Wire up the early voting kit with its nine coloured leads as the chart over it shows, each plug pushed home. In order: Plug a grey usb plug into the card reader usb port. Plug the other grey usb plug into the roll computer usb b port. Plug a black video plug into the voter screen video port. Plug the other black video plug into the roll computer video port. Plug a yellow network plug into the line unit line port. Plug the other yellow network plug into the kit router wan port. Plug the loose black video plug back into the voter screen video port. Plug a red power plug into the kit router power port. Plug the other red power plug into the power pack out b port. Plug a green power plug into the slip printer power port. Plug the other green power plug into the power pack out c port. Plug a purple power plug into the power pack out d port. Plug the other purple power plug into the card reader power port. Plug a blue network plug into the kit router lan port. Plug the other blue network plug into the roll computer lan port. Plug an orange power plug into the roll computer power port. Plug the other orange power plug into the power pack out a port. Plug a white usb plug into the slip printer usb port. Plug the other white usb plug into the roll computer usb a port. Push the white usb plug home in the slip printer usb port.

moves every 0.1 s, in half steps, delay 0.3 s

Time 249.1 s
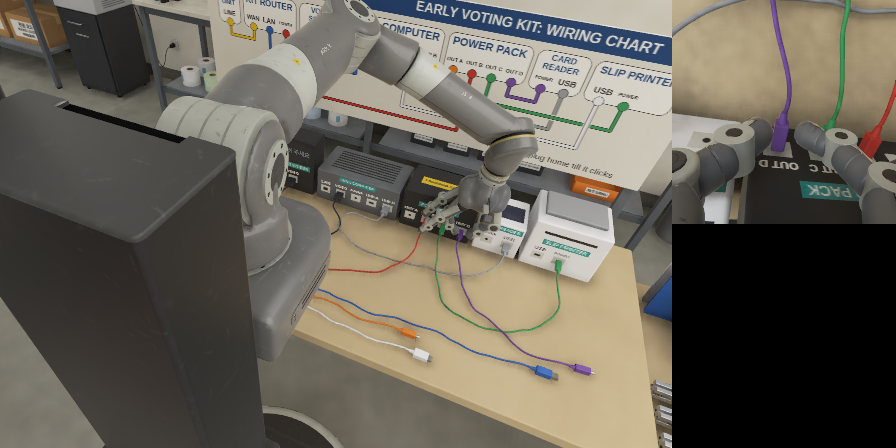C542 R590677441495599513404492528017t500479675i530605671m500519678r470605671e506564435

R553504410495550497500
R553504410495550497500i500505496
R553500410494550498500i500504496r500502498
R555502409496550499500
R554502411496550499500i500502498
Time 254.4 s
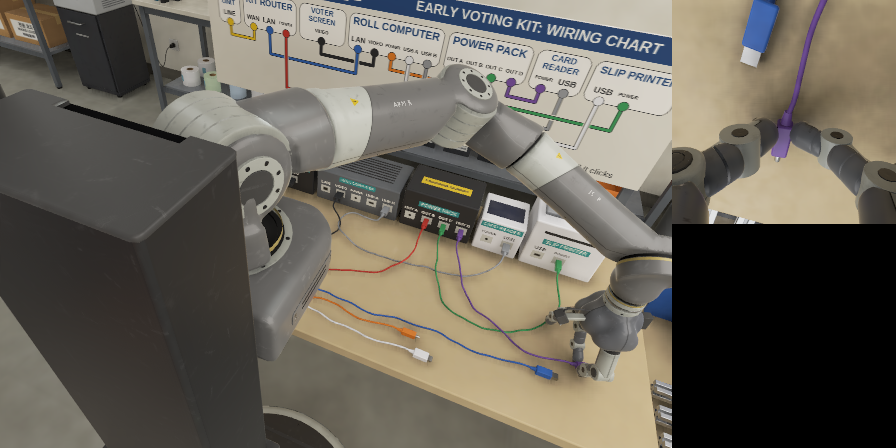C542 R634688363505600497509502600008t500484675i530601674m500515677r470598675e549576404

R464466555503476499500e457474545
R460482562503460499500i500498500r500499500e455482544
R457494565503450499500
R458498568504446501500i500498501
R456500567504446501500
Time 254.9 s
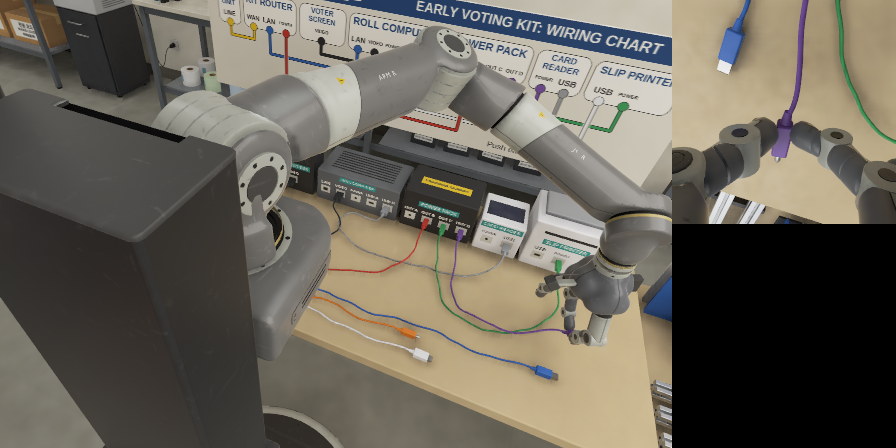C542 R627676374506600499499501600008t500484675i530598675m500515677r470596676e541568414

R457498565506446499500
R456500567504446501500e458496529
R456500567504446501500e459502528
R458500568506446502500
R459500566505446503500
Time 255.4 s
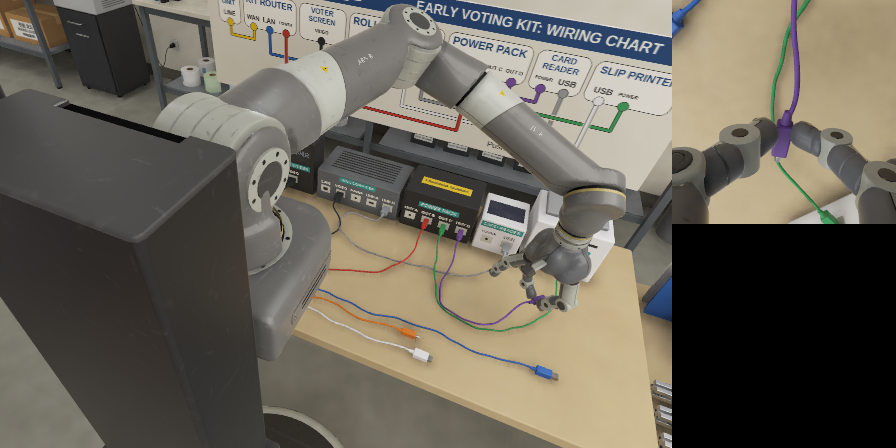C542 R615675393506600506450498587008t500484675i530595676m500515677r470595676e529564424

R459500566505446503500
R459500566505448503500
R470506564503458502500
R485518560503468502500e488516506
R502530557503482502500e502532501
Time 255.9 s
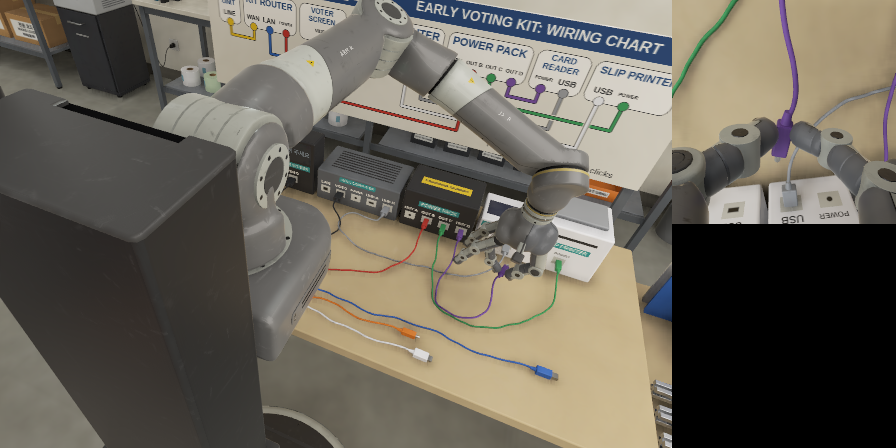C542 R603675412500599512413494549008t500484675i530595676m500515677r470595676e518563430

R515538552e509536497
R520532545500500500500e515528493
R519522540
R513510531
R509504518
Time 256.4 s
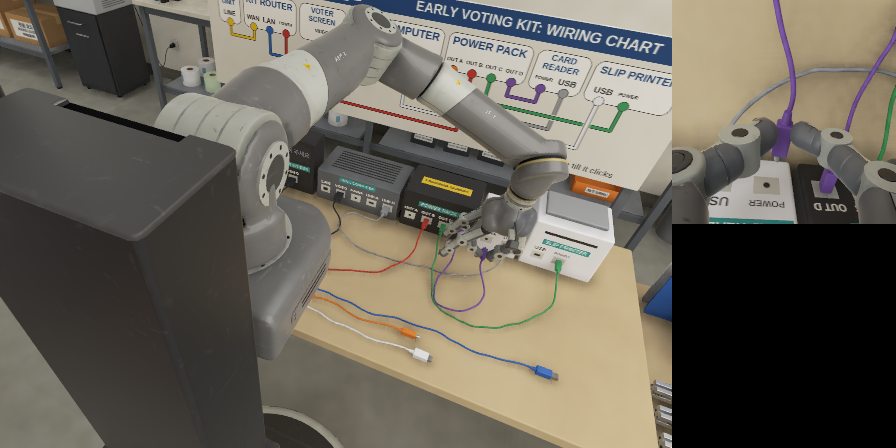C542 R600681428495599513404491526008t500484675i530595676m500515677r470595676e516569431

R506502509
hold
hold
hold
R501500503
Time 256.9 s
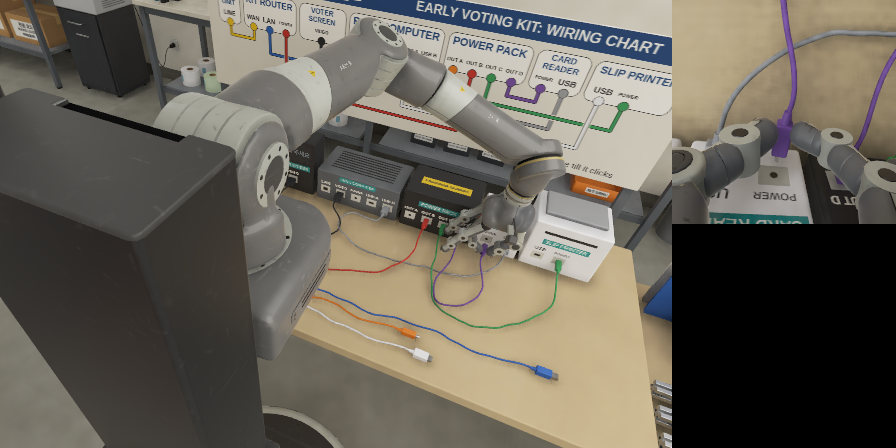C542 R603685436495599513404491526008t500484675i530595676m500515677r470595676e518572430

R501500506
R503500507
R505500511
R505500511502502501500
R505500511
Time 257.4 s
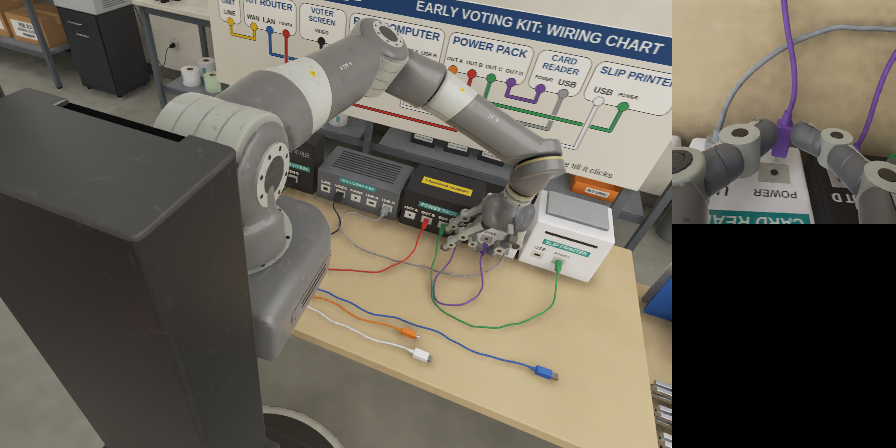C542 R603685436495599513404492526008t500484675i530595676m500515677r470595676e518572430

R505498511
R503500509
R503500507
R502500504500500500500
R502500504
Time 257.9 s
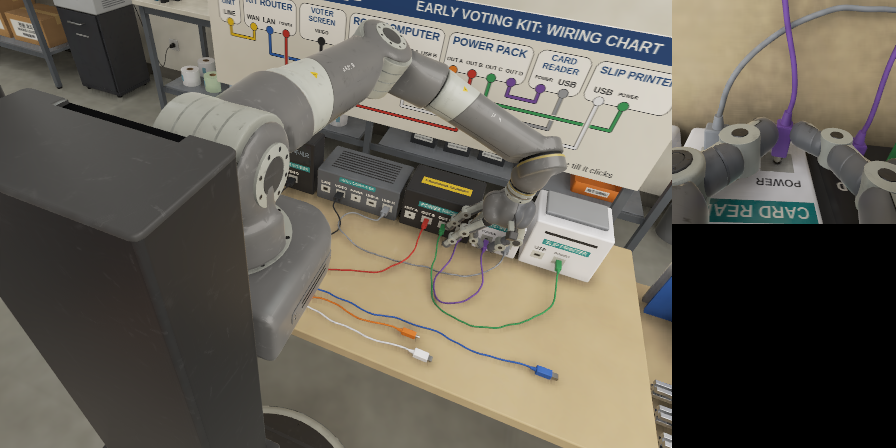C542 R605684439494599514404491527008t500484675i530595676m500515677r470595676e520572429

hold
hold
R501500506t500513495i500500499m500480492r500501500
R503500507t500520491i500501499m500470485r500502499
R503500509500498500500t500521490i500501499m500469483r500501500
R504500512m500468483
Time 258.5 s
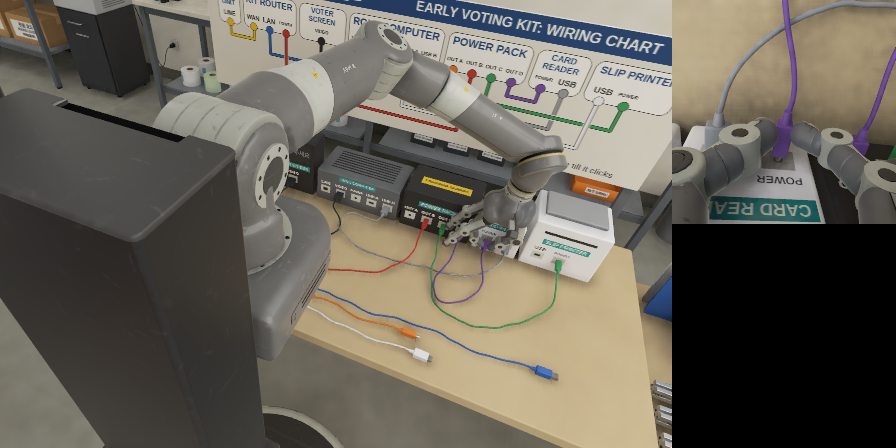C542 R605685440494599514404491527008t500484675i530595676m500515677r470595676e520573429

R504500515500498500500i500499500r500499500
R505500518
R505500521501498498500
R507500522503496499500
R505500521
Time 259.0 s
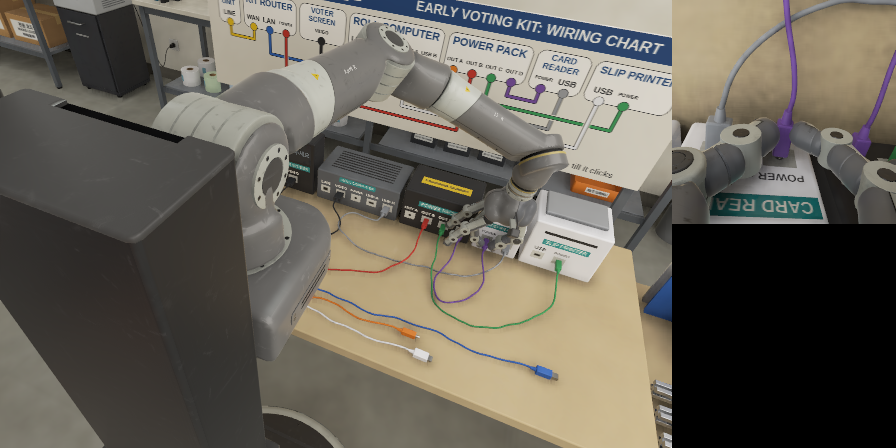C542 R605685441494599513404491526007t500485675i530595676m500514677r470595676e521573429

R505500521
hold
hold
R502500511501500498500
R499500502500500500500t500515493m500475488
R499500502t500505498m500491497
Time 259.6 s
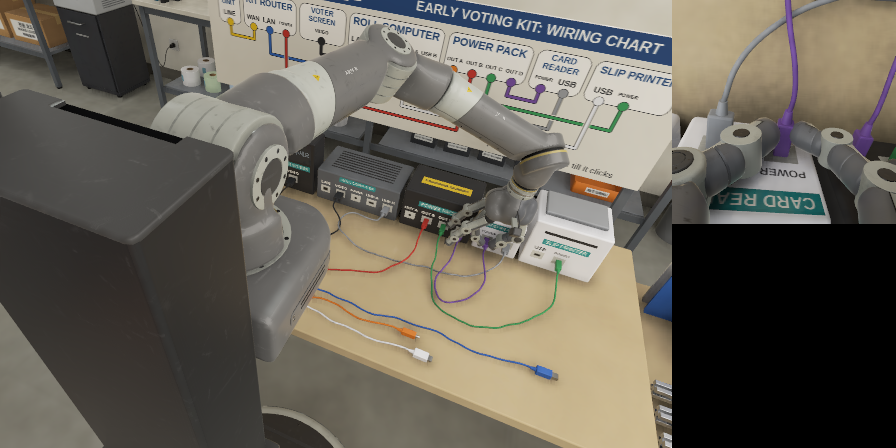C542 R606685442493599513403490523007t500485675i530594676m500515677r470595676e522574428

Rt500499500m500501500
R501500503t500498500m500502500
Rt500497500m500503500
hold
Rt500498500i500504498m500502500r500504498
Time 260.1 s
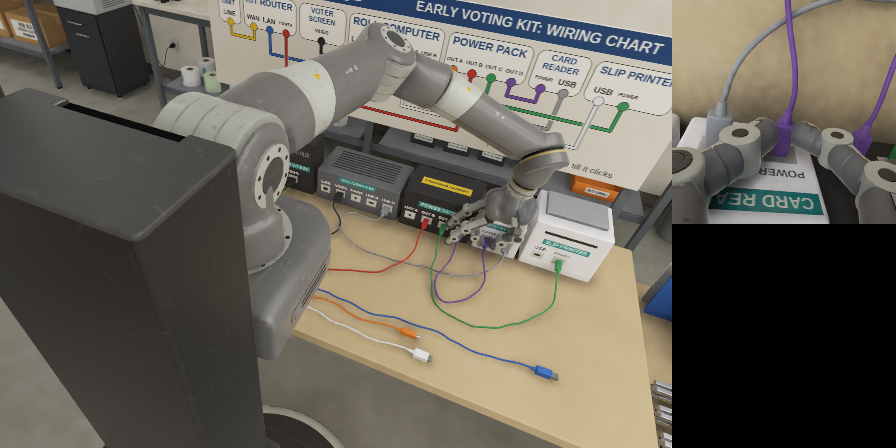C542 R606684441493599513403491523009t500483675i530594676m500515677r470595676e522573428

Rm500501500r500505498
Rr500505498
hold
hold
R498492496
R496484492t500498500m500501500
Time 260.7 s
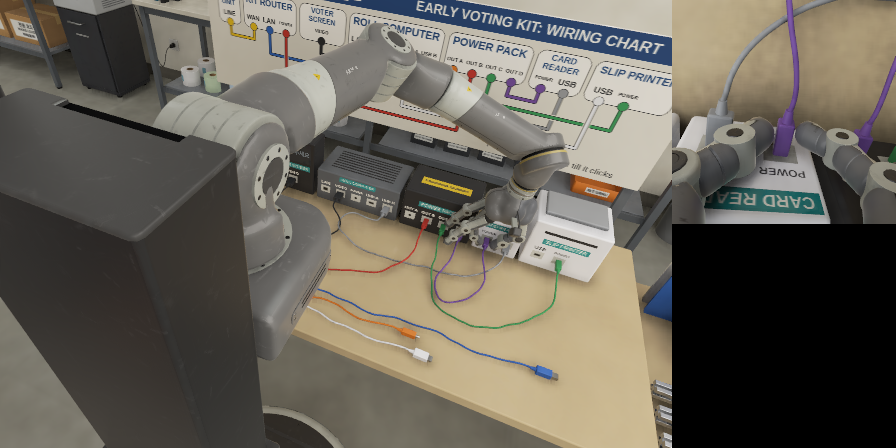C542 R606684442493599513403490523015t500480675i530598674m500519677r470600674e522573428

R491470484i500507497m500502500r500505497
R481462475500498500500t500497500i500516491r500514491
R458466473500488500500i500516491m500502500r500516490e459470520
R434480476498476499500t500497501i500515490r500515490e442478528
R412492483497468498500i500511492r500511492e424482533
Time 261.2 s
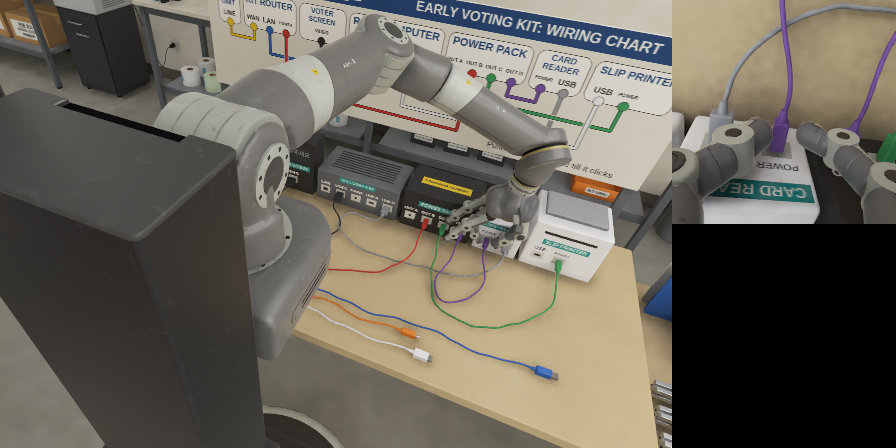C542 R604680439494599513403491523018t500479675i530601673m500520678r470602673e520570429

R399498488497462498500i500510493r500509493e411488533
R393502487497460498500e406496530
R393500487498460499500i500504497e406492523
R391502488498458499500e405494517
R393504489498458499500i500501499e403498513
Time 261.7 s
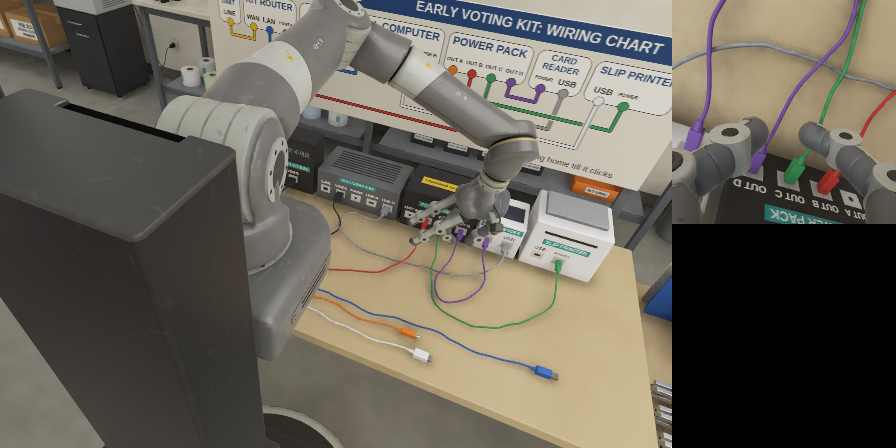C542 R582676433493599510400493496022t500476676i530622659m500521678r470622659e502564437

R393502489497460498500e398498507
R391502488498460499500e400498501
R391502488498460499500i500503497e394496495
R394502488499460497500e394498488
R394502488501460498500i500504496e394504480
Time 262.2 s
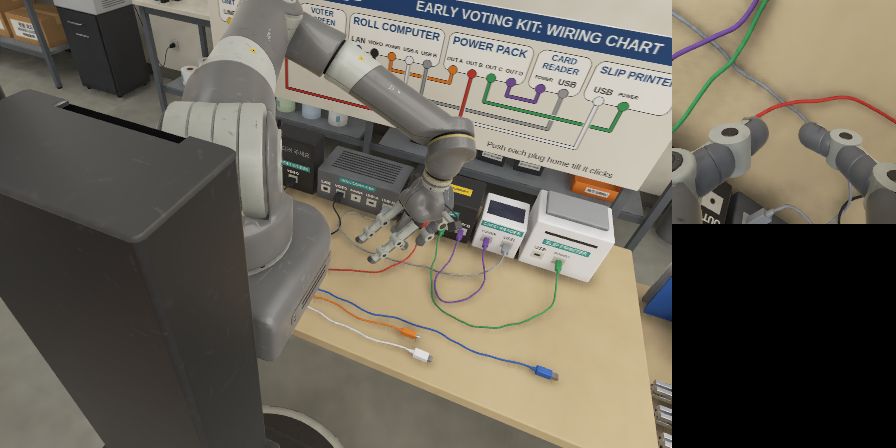C542 R552676430493600506410496457022t500476676i530622659m500521678r470624657e474562441

R394502488500460500500
R394502488498460499500
R393502489501460498500
R393502489501460498500i500503497e391498447
R393502487501460498500e389502435
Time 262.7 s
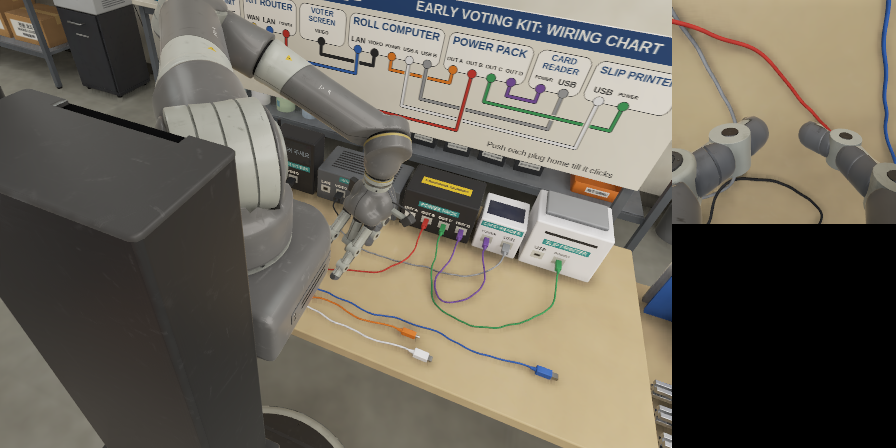C542 R523677426494600504433499426022t500476676i530622659m500521678r470624657e443562437

R394502485501460498500i500503497e395496427
R395502486501460498500i500505496e402488420
R397510487503468499500e412488417
R403518489502478501500i500503497e430494422
R425520492499488502500
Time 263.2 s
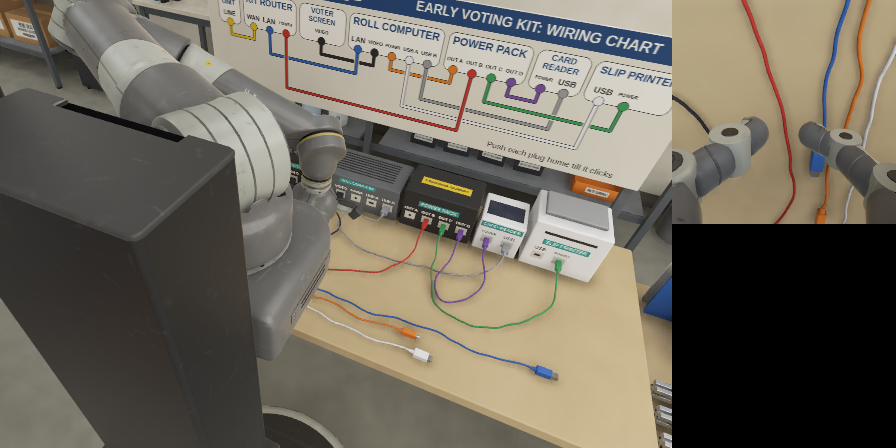C542 R493677423496600503467501406022t500476676i530621660m500521678r470624657e412561420

R450518495
R477512499
R493504500
hold
hold
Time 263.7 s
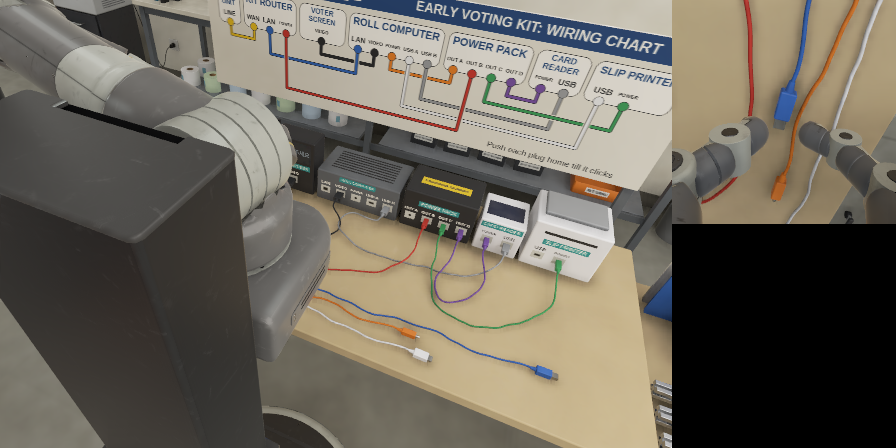C542 R472682420495600503481502402022t500476676i530625657m500521678r470624657e395559401

R494506501500498500500
R485516504
R477526506503498499500
R475532505502496501500
R482530502500496500500
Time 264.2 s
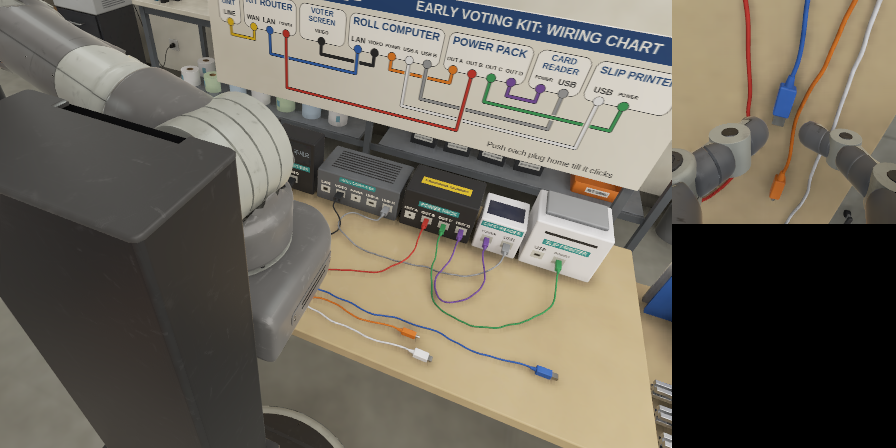C542 R471683420495600503482502402022t500476676i530625657m500521678r470624657e394559400

R491526503
R499520502e500524500
R509516501
R516510499
R521504498
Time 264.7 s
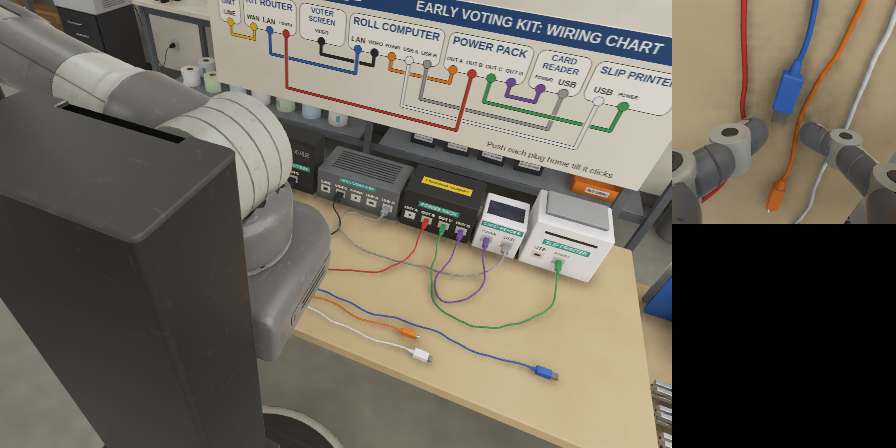C542 R466691421495600503484502401022t500476676i530625657m500521678r470624657e392564398

R526502494m500501501
R528502490
R524504490m500502501
R521504490t500499500
R517504493
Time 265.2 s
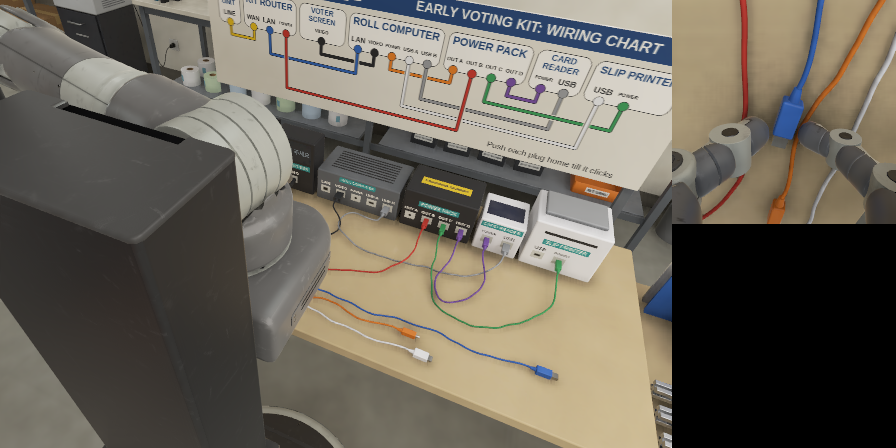C542 R471692421495600503484503401021t500476676i530625657m500521677r470624657e394567401

R513504495
Rm500504502
hold
hold
Rt500504500m500497501
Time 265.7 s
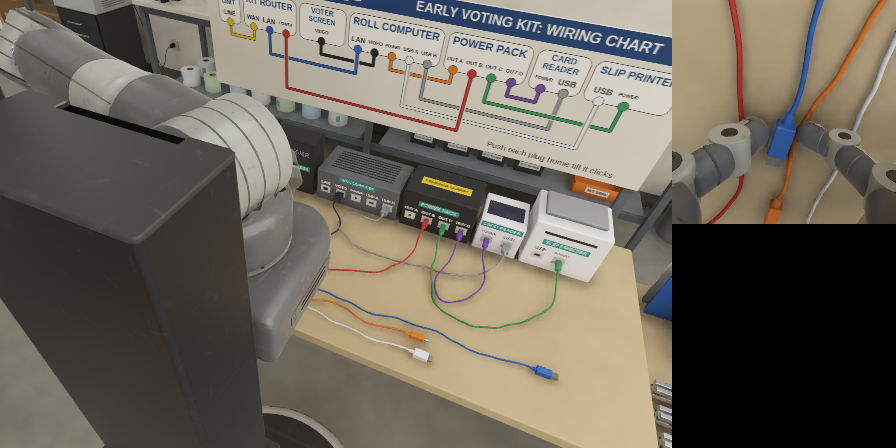C542 R475692419495600503484503401021t500476676i530625657m500520677r470624657e397569405

hold
Rm500496501
Rt500504500m500496500
Rt500504500m500496500
Rt500503499i500499501m500496499
R500506500t500507497i500494505m500489496r500495504
Rt500511496i500493506m500482493r500493506
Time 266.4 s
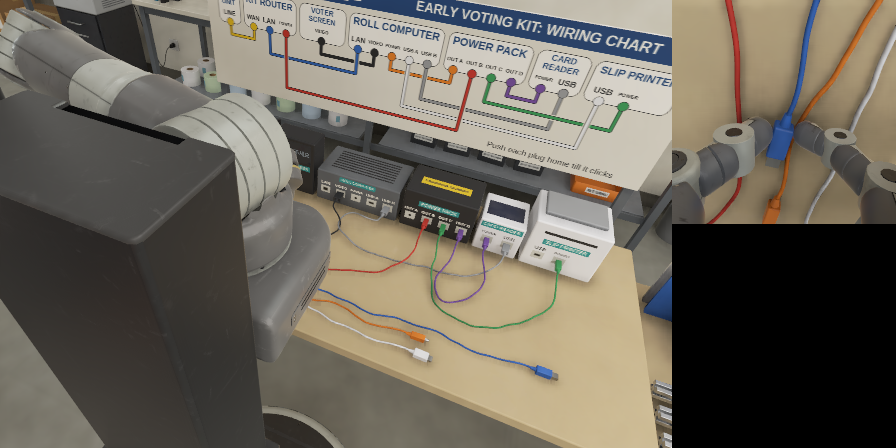C542 R475692419495600503484502401015t500480676i530625657m500517678r470624657e397569405

Rt500511496i500493506r500493506
Ri500492506r500492506
Ri500492506r500492506
Ri500492506r500492506
Ri500492505r500492505
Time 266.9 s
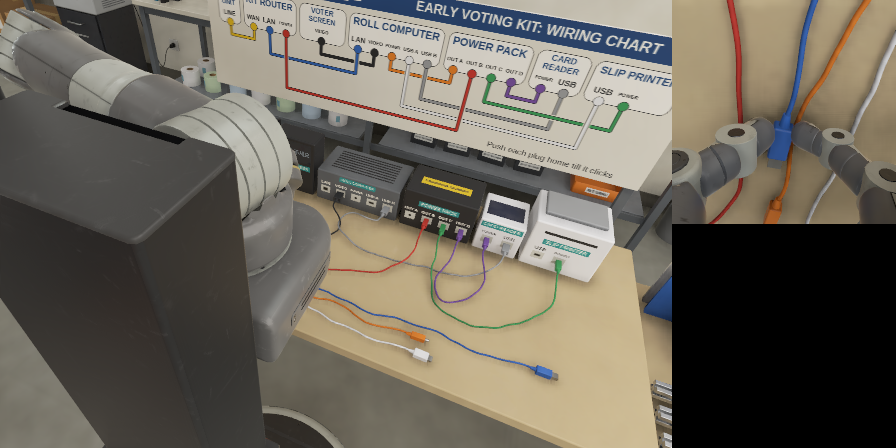C542 R475692419495600503484503401011t500481675i530618663m500515677r470618663e397569405

R500502500i500492505r500492505
R500498500i500492505r500493504
R500490500i500492504r500493504
R500478500e495486494
R495466507i500496502r500495502e492474490
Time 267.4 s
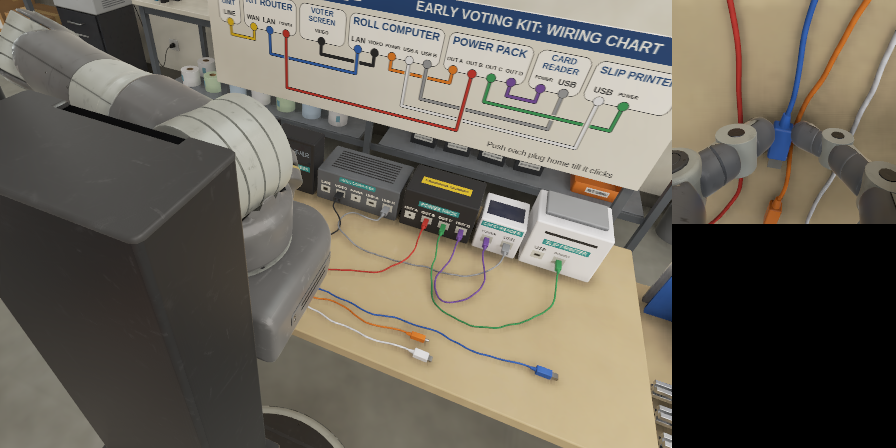C542 R475692419495600503484503401011t500481675i530606671m500515677r470606671e397569405

R489454519i500495502r500496502e490458486
R482448534500502500500e491450482
R475446543500506500500r500496502e492448477
R468456553500518500500e496450481
R463476564500534500500e502452489
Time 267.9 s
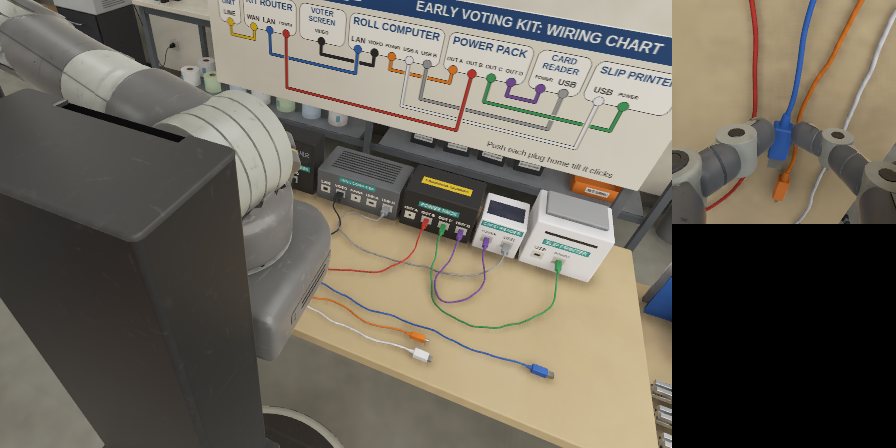C542 R474683422495600503484503401011t500481675i530597675m500515677r470598675e395563403

R460490572502546501500e508460498
R459496574502552501500e510468500
R456498574502554501500e509474501
R457498573502554501500e508482503
R458498575502554501500e508486506
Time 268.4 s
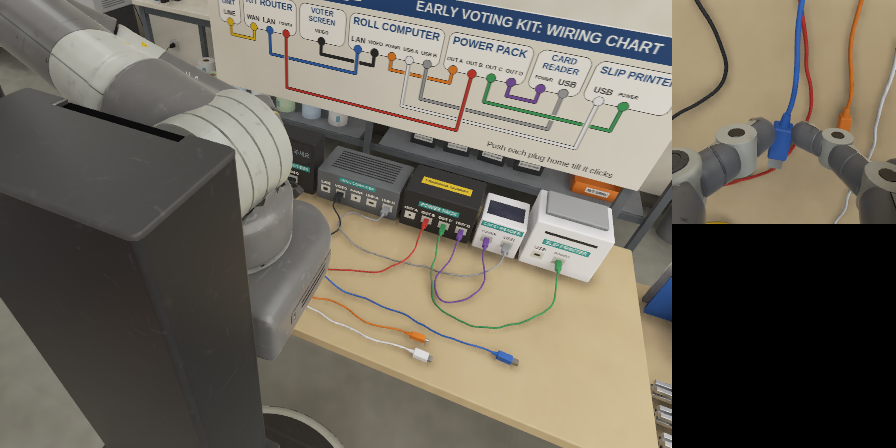C542 R464675439496600505455503411011t500481675i530595676m500515677r470595677e395549399

R458500575502554501500e507490505
R458498575502556501500e505498506
R457498573503556499500
R457498573503556499500
R456498574502554501500
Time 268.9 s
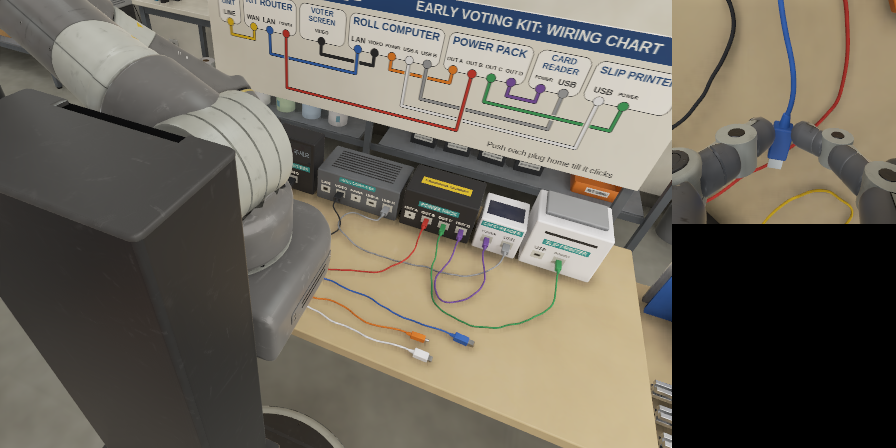C542 R452675460498600508416503445011t500481675i530595676m500515677r470595677e398544400

R458498575502554501500
R458500575503556499500e501532513
R463504571503552499500e503538517
R472510568503542499500e510542524
R488522562502530501500
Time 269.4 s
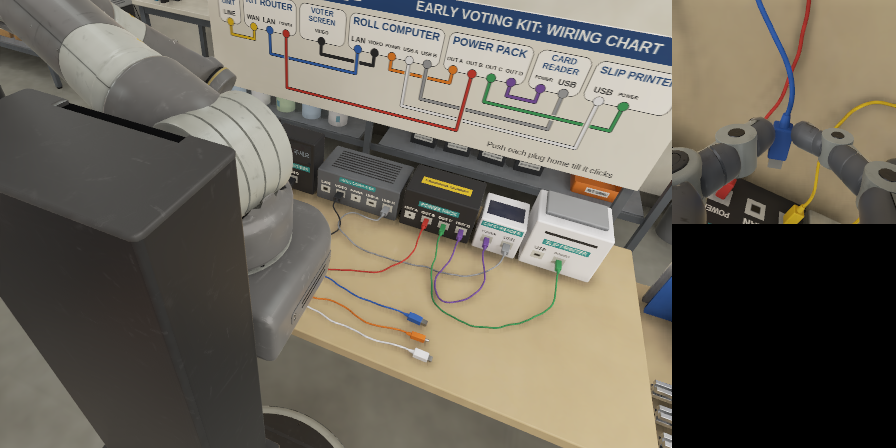C542 R440675481503600509400503496011t500481675i530595676m500515677r470595677e399547404

R506536555502514501500
R517536549
R519528542
R515518535
R512508525
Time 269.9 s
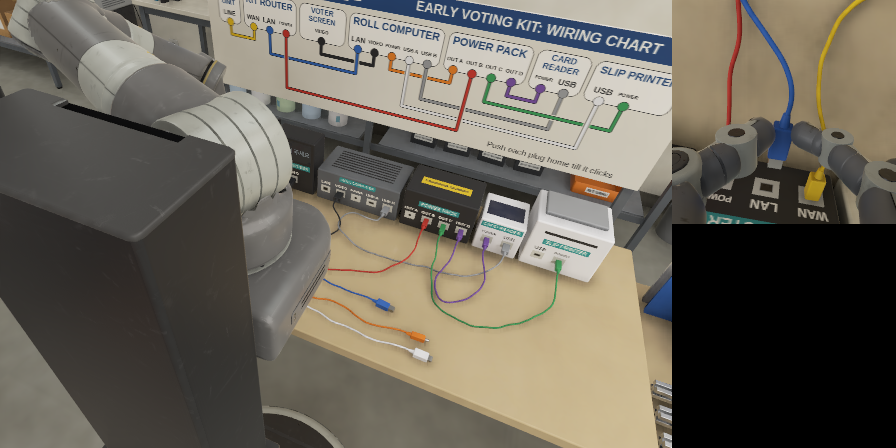C542 R436681498506599508403504524011t500481675i530595676m500515677r470595677e403559412

R508502513
R504500505
hold
R498500499502502501500
hold
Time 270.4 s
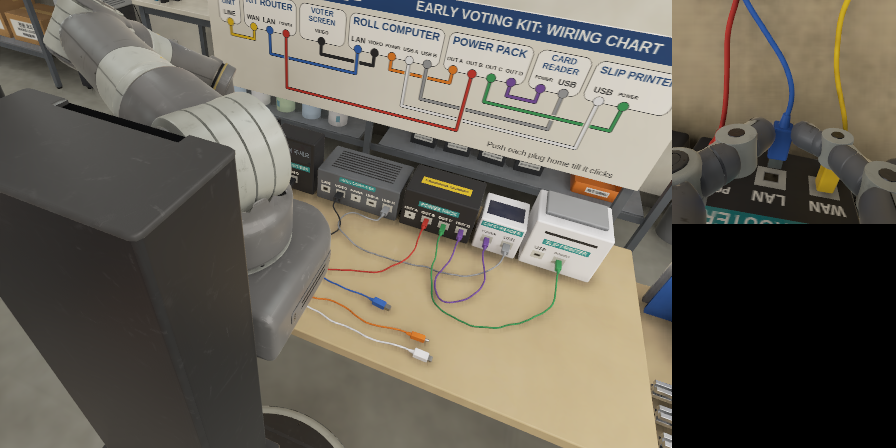C542 R439684506506599509403504524011t500481675i530595676m500515677r470595677e410565418

R500498500500500500500
hold
R502500501
R503502502
R505502506
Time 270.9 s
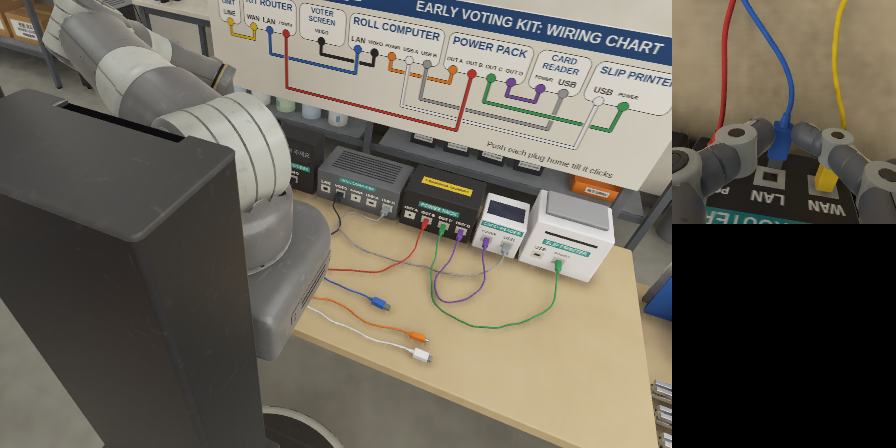C542 R439684506506599509403503525011t500481675i530595676m500515677r470595677e409565418

R505502511500502500500
R505500513
R506500512
R505500511
R503500509
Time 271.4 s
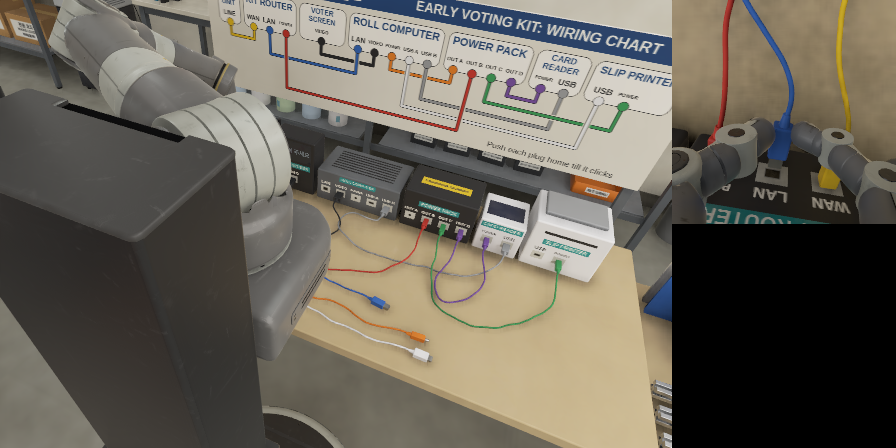C542 R440685507506599509403503525011t500481675i530595676m500515677r470595677e411566419

R504500508
R504500505
R504500505
R502500504
hold
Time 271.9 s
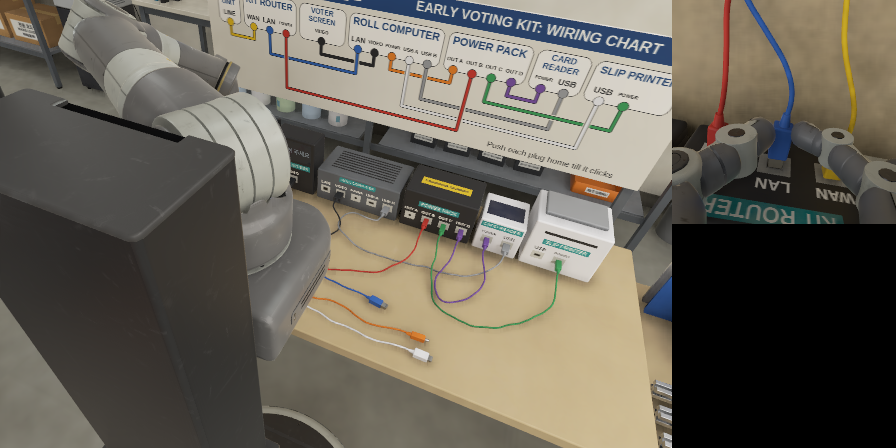C542 R441685510506599509403503525011t500481675i530595676m500515677r470595677e413567421

hold
R502500504t500516493i500502499m500475488r500502499
R503500507t500521491i500501500m500469484r500501499
R505500511m500468484
R506500512i500499500r500499500
R505500513
R506500516500498500500i500499500
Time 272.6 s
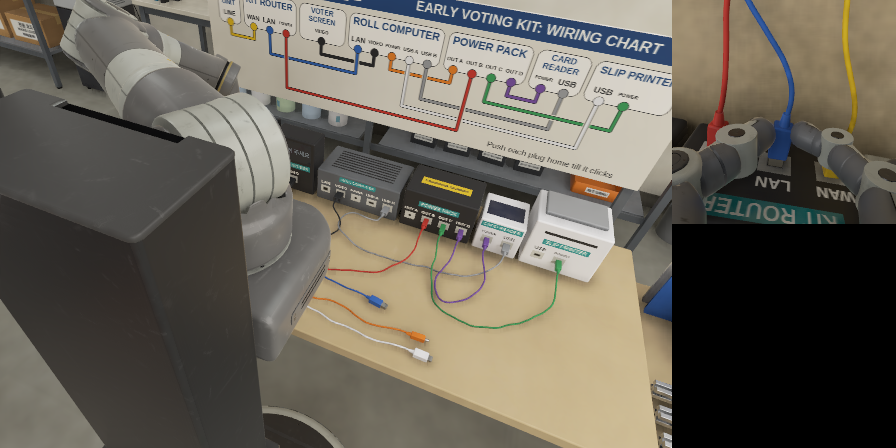C542 R441685510506599509403503525010t500481675i530596676m500515677r470596676e414568421

R507502517
R508502520
R508502520
R506502519
hold
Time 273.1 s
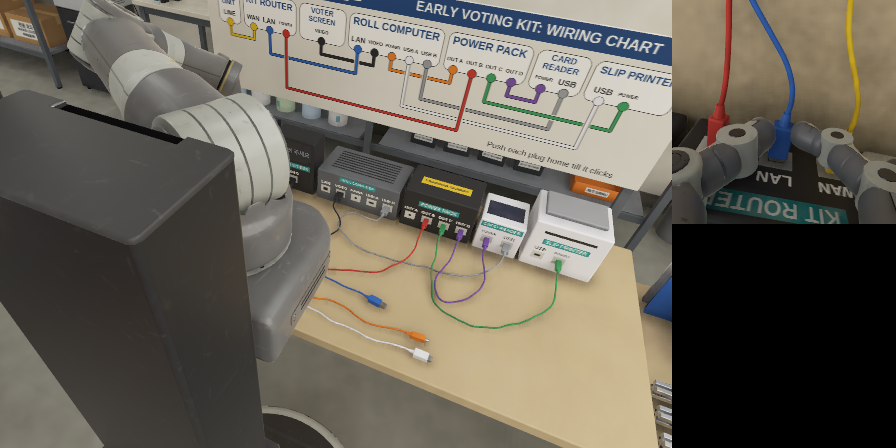C542 R442685512505600508403503524010t500482675i530595676m500515677r470595676e416569423

hold
hold
R503500507
R502500501500500500500t500516494m500476489
R502500501t500505498m500491497
R502500501t500499500m500501500
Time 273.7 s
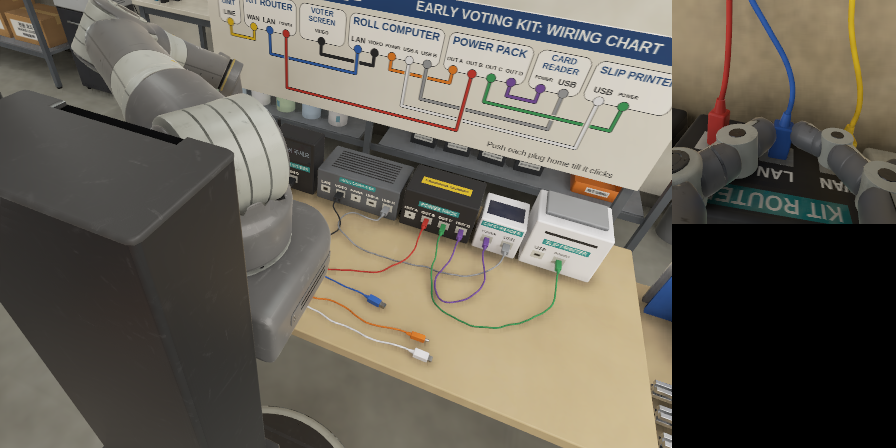C542 R442685513505600508403503525010t500482675i530595676m500515677r470595676e416569424

Rt500498500m500502500
Rt500497500m500502500
Rt500497500m500502500
hold
Rt500499500
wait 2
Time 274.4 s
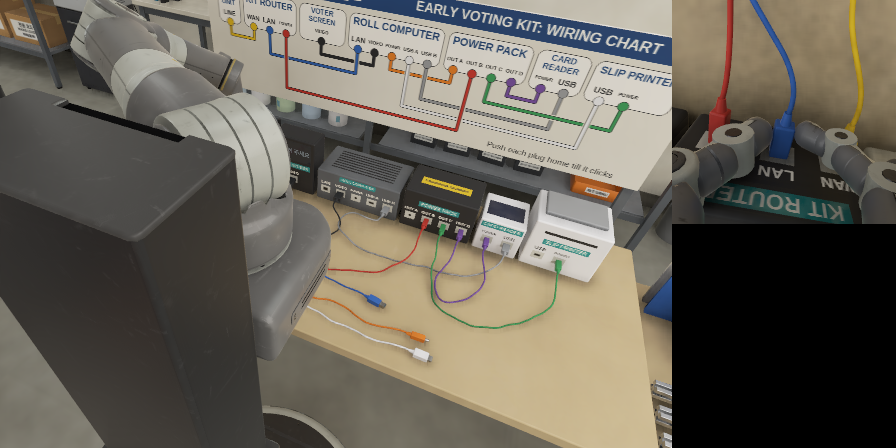C542 R442684513505600508403503524017t500478675i530595676m500519678r470595676e416568423

R499492497
R497484493
R493470483i500510495m500501500r500510495
R493464471500502500500t500499500i500516491m500502500r500519489
R509466455500512500500i500517491r500520488
R530478438498522499500t500498500i500516490m500502500r500519487
R552490429498530499500i500513491r500513491
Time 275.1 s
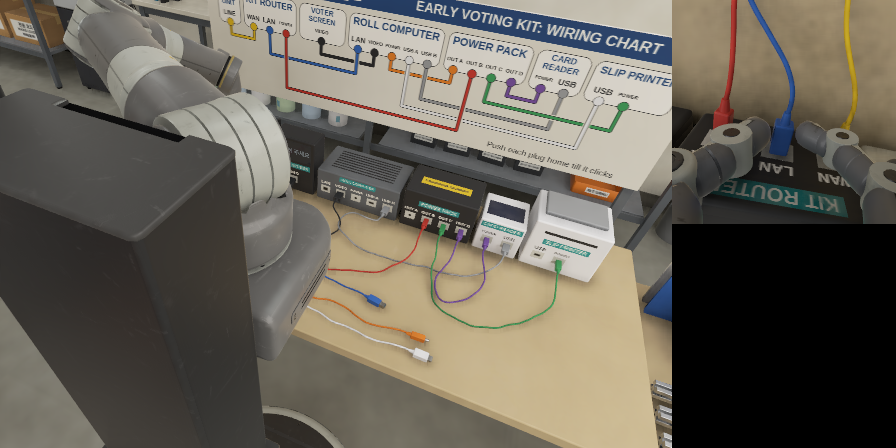C542 R441681511505600508403503525018t500478675i530596675m500519678r470596675e414565422

R565498423497536501500i500511491r500508494e485478483
R569500421497538501500r500504496
R569502421497538501500
R572502421497540501500i500502498r500502498
R572502421498540499500
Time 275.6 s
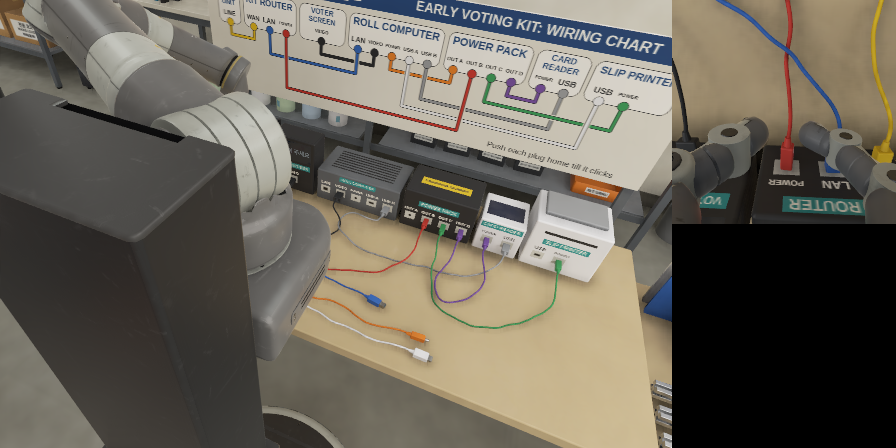C542 R453676491507600506413503549023t500476675i530621660m500522678r470623659e407554414

R569500421500538500500
R570500420497538501500e512488508
R572502421497538501500
R571502422498538499500
R569502421500538500500
